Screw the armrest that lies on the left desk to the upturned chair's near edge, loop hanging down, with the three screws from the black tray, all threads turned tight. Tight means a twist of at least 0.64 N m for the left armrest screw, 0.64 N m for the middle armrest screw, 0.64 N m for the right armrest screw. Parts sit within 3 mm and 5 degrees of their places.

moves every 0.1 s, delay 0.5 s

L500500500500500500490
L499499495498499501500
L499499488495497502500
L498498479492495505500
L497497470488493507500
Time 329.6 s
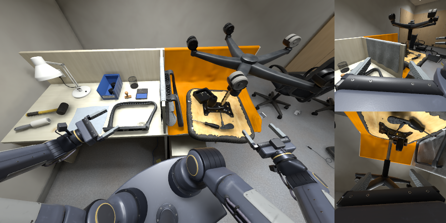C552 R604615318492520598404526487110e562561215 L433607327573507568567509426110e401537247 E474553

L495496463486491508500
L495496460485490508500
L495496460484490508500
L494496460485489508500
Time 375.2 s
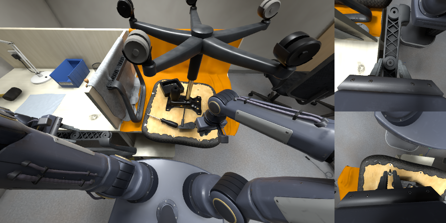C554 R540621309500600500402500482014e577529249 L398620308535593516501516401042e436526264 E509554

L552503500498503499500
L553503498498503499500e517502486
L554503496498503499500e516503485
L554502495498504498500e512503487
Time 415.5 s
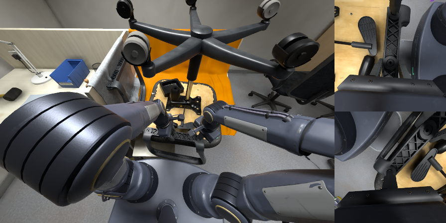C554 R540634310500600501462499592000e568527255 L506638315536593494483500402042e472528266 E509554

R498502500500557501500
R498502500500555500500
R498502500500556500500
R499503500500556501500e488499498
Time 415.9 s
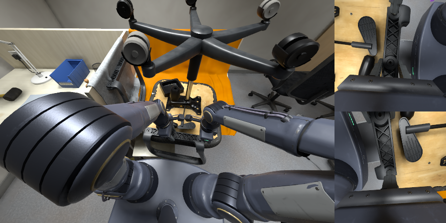C554 R540634309500600501542499591000e566527254 L506638315536593494483500402042e472528266 E509554

R499503500501555501500
R499502500501557500500
R499502500500557500500
R499503500500556501500e480497498
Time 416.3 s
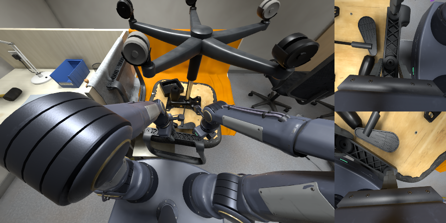C554 R540634309501600500595499530000e564526254 L506638315536593494483500402042e472528266 E509554

R499503500501557501500
R499502500501553500500
R499502500500533500500
R499502500500512500500
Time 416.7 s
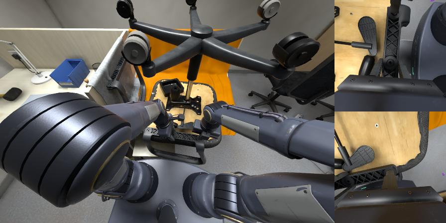C554 R540634309501600500587499451000e559525252 L506638315536593494483500401042e472528265 E509554

hold
hold
R499500500
R499498500501497500500
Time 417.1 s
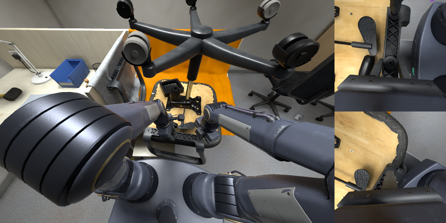C554 R540634309500600500537500407000e551525251 L506638315536593494483500402042e472528266 E509554

R499497500501478500500
R500498499500457500500
R500499499500448500500
R499500500500445500500
R499500500500445500500
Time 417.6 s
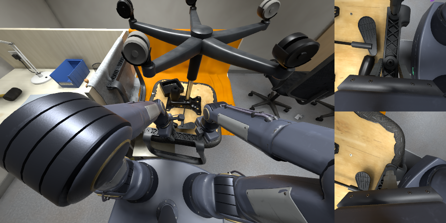C554 R540634309500600500535500406000e551525250 L506638315536593494483500401042e472528265 E509554

R500499500500446500500e508501502
R500499499500446500500
R499500499500447500500
R500500499500446499500
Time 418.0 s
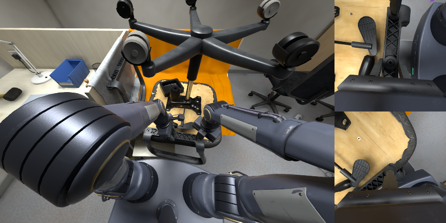C554 R540633309500600500584500445000e560526252 L506638315536593494483500401042e472528265 E509554

R500500499500446499500
R499500499500445500500
R499499500500446500500
R500499500500446500500
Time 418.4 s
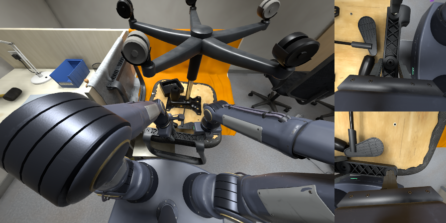C554 R540633309500600500597500525000e564526253 L506638315536593494483500401042e472528265 E509554

R500500499500445500500
R500500499500446500500
R500500499500445500500e501500500
R499499500501446500500
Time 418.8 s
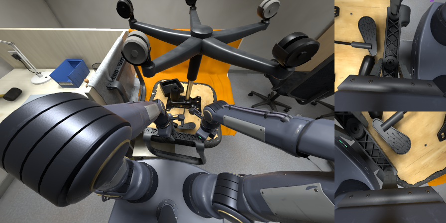C554 R540633309500600500549500587000e567527254 L506638315536593494483500401042e472528265 E509554

R499499500501446500500
R500500499500446500500
R500500499500446500500
R499499500500446500500
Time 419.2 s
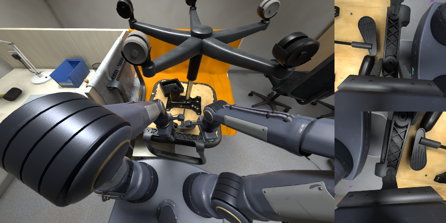C554 R540633309500600500468500595000e568527254 L506638315536593494483500401042e472528265 E509554

R499500500500449500500
R499502499501469500500
R500504499501493500500
R500503499500521500500
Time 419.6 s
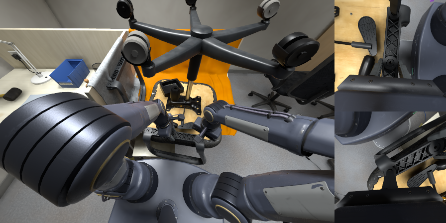C554 R540633309500600500409500542000e570527255 L506638315536593494483500401042e472528265 E509554

R500503499499544500500e492498501
R500503499500553500500
R500502499500555500500
R500502499500557500500
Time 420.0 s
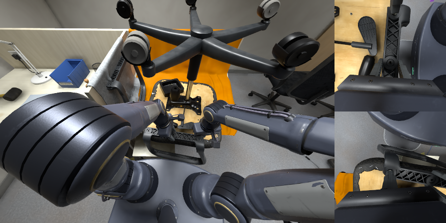C554 R540634309500600501401500485000e570528255 L506638315536593494483500401042e472528265 E509554

R499503499499557500500
R499503499499556500500
R499502499500556500500
R499502499500555500500e491498499
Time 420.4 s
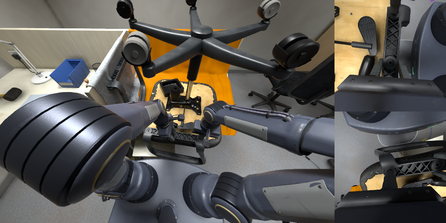C554 R540634310500600501410499544000e569527255 L506638315536593494483500401042e472528266 E509554

R499503499500556500500
R498503499500557500500
R498503499500556501500
R498503499500556501500
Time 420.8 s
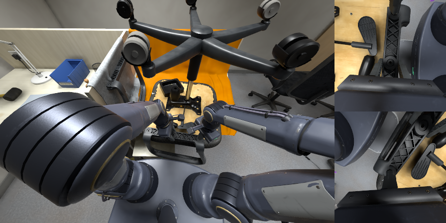C554 R540634310500600500473500596000e567527255 L506638315536593494483500402042e472528266 E509554

R498503500500555501500e488498499
R498503500500556500500
R498502500500556500500
R498503500501556501500e485498498
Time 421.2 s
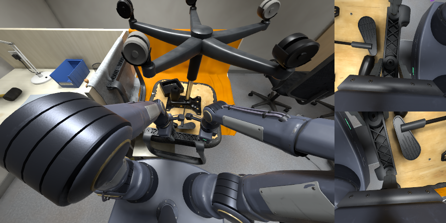C554 R540634309501600500552500585000e564526254 L506638315536593494483500402042e472528266 E509554

R498503500501556501500
R498503500501555500500
R499503500500555500500e474499497
R499503500500555501500
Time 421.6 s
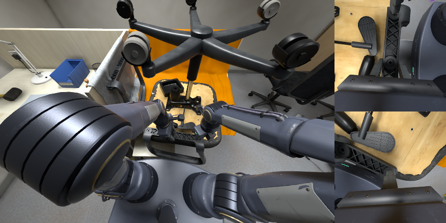C554 R540634309501600500598499520000e560526253 L506638315536593494483500402042e472528266 E509554

R499503501501553501500
R499503501501534500500
hold
R500503500500503500500
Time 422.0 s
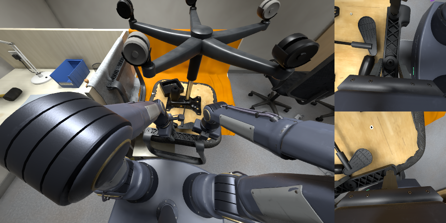C554 R540634309501600500582499442000e552525251 L506638315536593494483500401042e472528266 E509554

hold
R499502500
R500500500
R500498500501497500500
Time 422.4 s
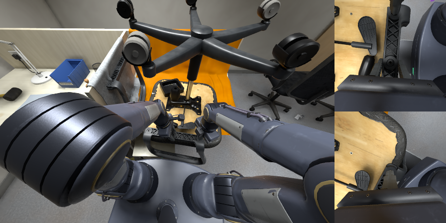C554 R540634309500600500535500406000e545525250 L506638315536593494483500401042e472528266 E509554

R500498500501478500500
R499499499500458500500
R500499499500449500500
R500499499500446500500
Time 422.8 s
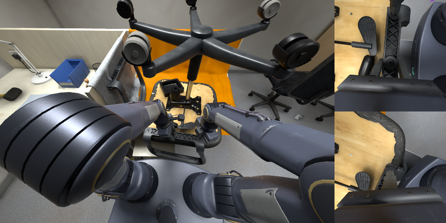C554 R540634309500600500534500406000e545525250 L506638315536593494483500401042e472528266 E509554

R500500499500448500500e516501504
R499500500500447500500
R499499500500446500500
R500499500500446500500
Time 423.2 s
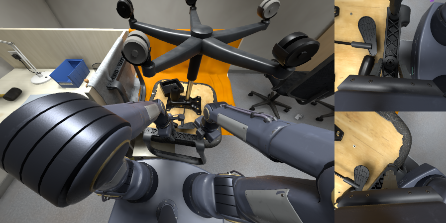C554 R540634309500600500570500429000e554525251 L506638315536593494483500401042e472528265 E509554

R500500499500447500500
R499500499500446500500
R499500499501446499500
R499499500501447500500e503501500
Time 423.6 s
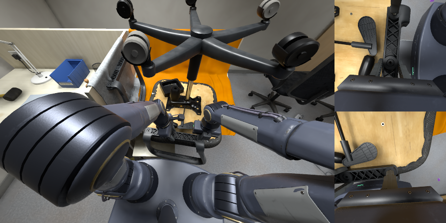C554 R540634309500600500600500501000e561526252 L506638315536593494483500401042e472528265 E509554

R500499500500447500500
R500500500500447499500
R500500499500446499500
R499500499500451500500
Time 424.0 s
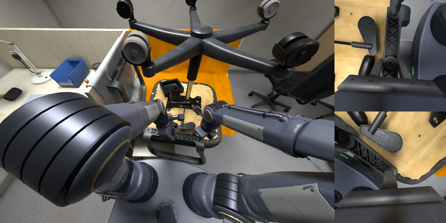C554 R540634309500600500568500573000e565526253 L506638315536593494483500401042e472528265 E509554

R500502499500470500500
R500503499500493500500
R500503500500521500500
R500502500500543500500
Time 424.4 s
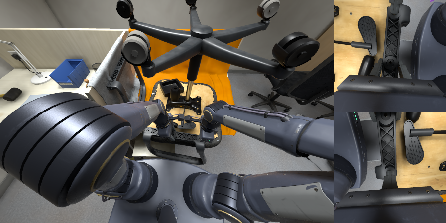C554 R540634310500600500494500600000e567527254 L506638315536593494483500401042e472528265 E509554

R499502499500553500500e491498499
R499502499500555500500
R499502499500555500500
R500502499500556500500
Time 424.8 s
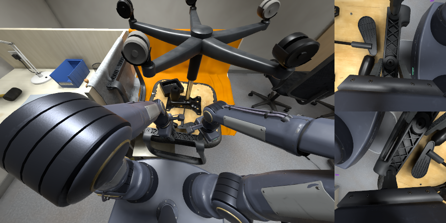C554 R540634309500600500463500593000e567527255 L506638315536593494483500401042e472528265 E509554

R500502500500555500500
R500502500500555500500e487498498
R499502500500556500500
R500502499500555500500
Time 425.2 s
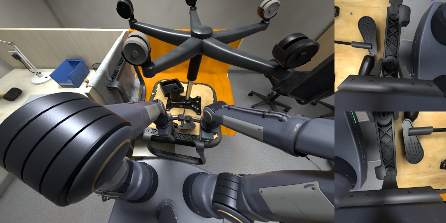C554 R540634309500600500538500593000e564526254 L506638315536593494483500401042e472528266 E509554

R500503499500554500500e483498497
R500503499500555500500
R500502499500556500500
R500502499500555500500e472499496
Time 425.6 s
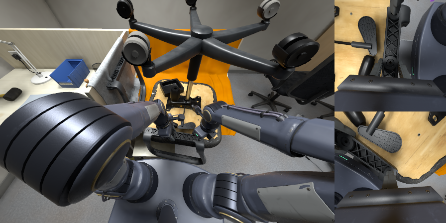C554 R540634309500600500593500536000e560526253 L506638315536593494483500401042e472528265 E509554

R500503498500554500500
R500503498500551500500
R500502498500533500500
R500502499500512500500
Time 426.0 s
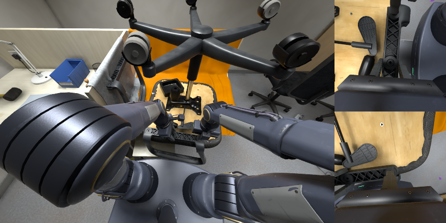C554 R540634310500600500591500458000e553525251 L506638315536593494483500401042e472528265 E509554

hold
hold
L500498500499500499500
hold
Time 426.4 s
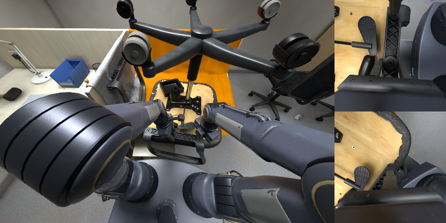C554 R540634310500600500539500408000e542525249 L506638315536593494483500401042e472528265 E509554

hold
hold
hold
hold
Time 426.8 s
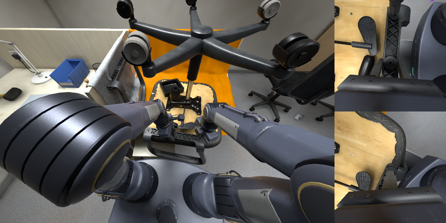C554 R540634310500600500535500406000e542525249 L506638315536593494483500401042e472528266 E509554

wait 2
R500501498 L500500499500500500512
R500500498
hold
R500500499
hold
R500499499500501500523 L499499500
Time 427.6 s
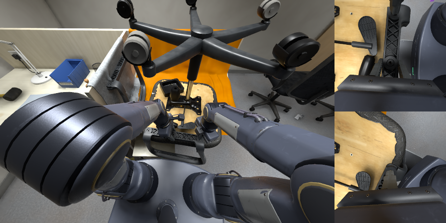C554 R540634310500600500535500406000e542525249 L506638315536593494483500401042e472528265 E509554

R500494499 L497495500
R499488499 L495490500501500500500
R499486499 L493484500
R500487499 L492479500
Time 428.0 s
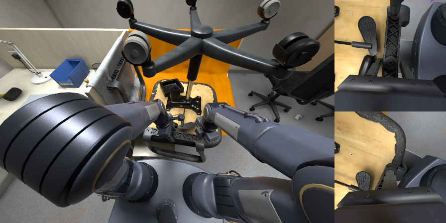C554 R540634310500600500535500406000e542525249 L506638315536593494483500401054e472528265 E509554

R500492499 L493481500
L495487500
L497493500
R500500500
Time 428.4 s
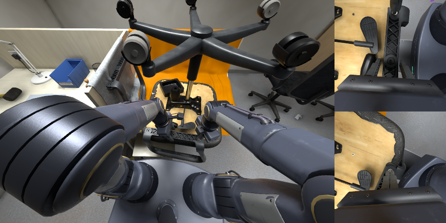C554 R540630309500600500534500406015e544525246 L504634315536593494483501401054e468527262 E509554

hold
hold
hold
hold
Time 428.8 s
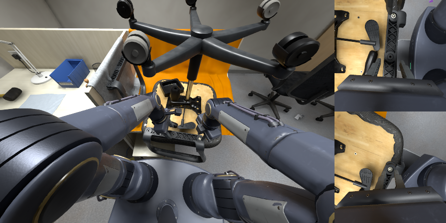C554 R540628309500600500534500406023e545525245 L502628316536593494483501401054e464526259 E509554

hold
L499498500
L499495502501499499500
L499492505503498497500
L497489507504497496500
L496486507504497495500e489500491
L496484508504496494500
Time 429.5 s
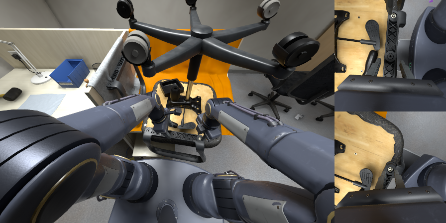C554 R540628309500600500534500406023e545525245 L502628316536593494483501401054e464526259 E509554

L495483509505495493500
L493481511505494492500
L492480511504494491500
L491481511504494491500e476501493
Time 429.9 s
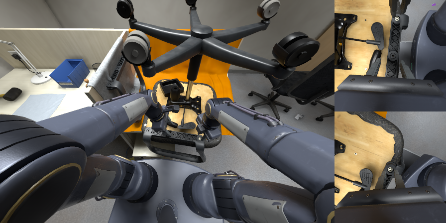C554 R540628309500600500534500406023e545525245 L501623319541591500487506401054e459526256 E509554

L490483510503494491500e473502496
L490485509502494490500e474502498
L489488510501494490500e475503501
L489491509499494491500e475503503
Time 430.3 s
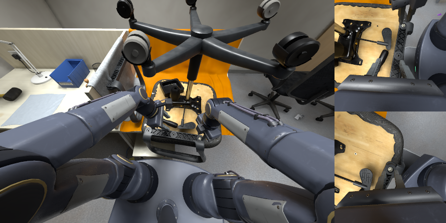C554 R540628309500600500534500406023e545525245 L498615324552585510497514401054e451526252 E509554

L489494509498494491500e477503505
L489497508498494492500e479502507
L490501507497494493500e481502509
L491503506496495494500e484503510
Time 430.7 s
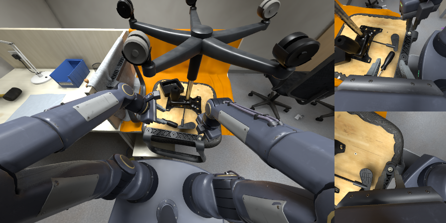C554 R540628309500600500534500406023e545525245 L493608328562576518508517402054e440527251 E509554

L492505506496496495500e487503510
L493506505497496496500e489502510
L494506504497496497500e491501509
L495507503497497497500e493501509
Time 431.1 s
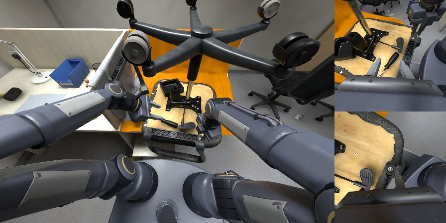C554 R540628309500600500534500406023e545525245 L489607332570569521518511402054e430528254 E509554

L496506502497498498500e495501507
L497505501498498499500e497501505
L498503500499499500500e498500503
L499501500
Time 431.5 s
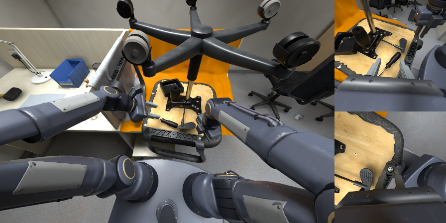C554 R540628309500600500534500406023e545525245 L485610334573565522525504403054e425529258 E509554

hold
hold
hold
R500500500500492500500 L501495507499500501540
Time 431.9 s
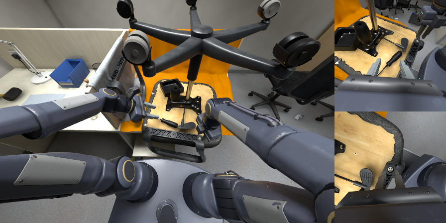C554 R540628309500600500534500406023e545525245 L484612335574564521527500404054e424530261 E509554

R500499500500483500500 L502489517499501501540
R500499500500474500500 L504484529499503502540
R501500499500466500500 L506480537499504503540
R501500499500461500500 L507480542499504504540
R500500499500460500500 L507483543500503504527
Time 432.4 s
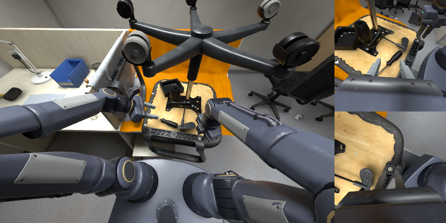C554 R540628309500600500535500406023e546525245 L484612336573565521527500404054e424530262 E509554

R500500499500460500500 L508487544500501503500
R500499499500460500500 L509491545499499503500
R500499499500459500500 L510495545499498503500
R500500499500459500500 L511500544500498503500
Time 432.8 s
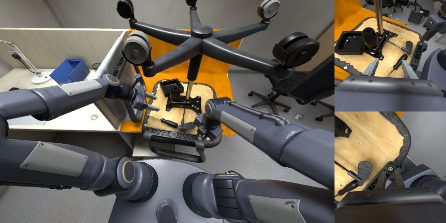C554 R540628309500600500571500430023e556525247 L485605349572568517523499403081e422531275 E509554

R500500499500459500500 L512504544500496502500
R500499499500459500500 L513508545500495502500
R500499499500459500500e503501501 L513512544500494502500
R500500499500460500500 L513514540500493502500
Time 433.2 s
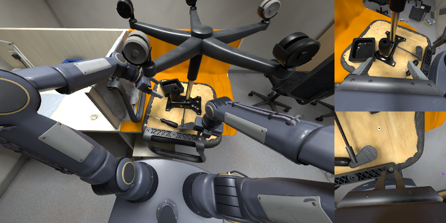C554 R540628309500600500599500484023e563526248 L489600369568572514522499402101e423535293 E509554

R500500499501459500500 L510512532501494501500
R500499499501460500500 L507508520501496501500
R500499499500458500500 L503504510
R500500499500459499500
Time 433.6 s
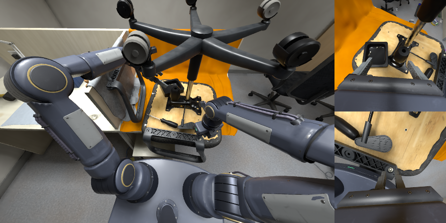C554 R540628309500600500590500544023e566527249 L494603389564575517527499404101e429541310 E509554

R500500499500459499500 L500499499
R500499499500460500500
R500499499500460500500
R500499499500459500500
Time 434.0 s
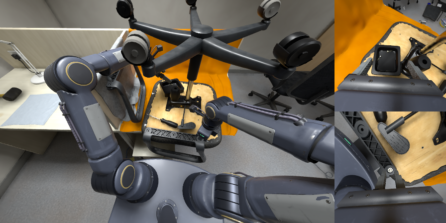C554 R540628309500600501548500588023e568527249 L498608401561576522534499406101e434546318 E509554

R500500499500459500500e499499500
R500500499500459500500
R500499499500460500500
R500499500501463501500
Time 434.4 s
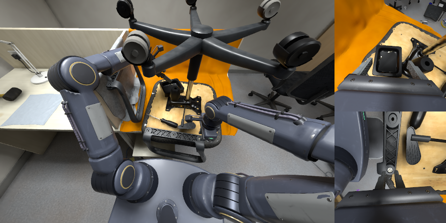C554 R540628309500600500487500599023e570527250 L499608402561576522534500406101e434545318 E509554

R500498502503476503500
R500496503504493505500
R500494505504514508500
R500493508504530512500
